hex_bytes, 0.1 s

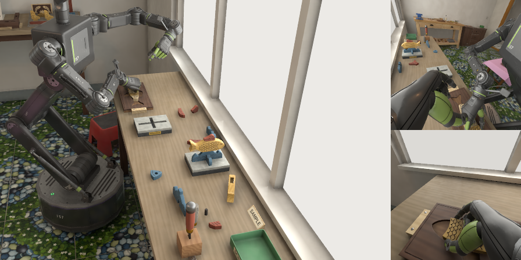R -319 1071 2113, -16 80 58, 96 -2 29, 33, tips 17 14 124, 16 79 126, 6 45 63, -10 43 56, -22 42 51. L -211 856 2078, -70 70 -10, -13 2 99, 43, tips 15 -7 124, 15 -87 125, 6 -43 74, -10 -40 66, -21 -39 59. Base. Camera 1105, 2 54 84, 100 -4 0

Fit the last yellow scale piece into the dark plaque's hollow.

8087FF7F1800800800CE68017A680D80086680D8008008008008008008008008008008008008008008008D6800800800800800800800800800800800800800800800800800800
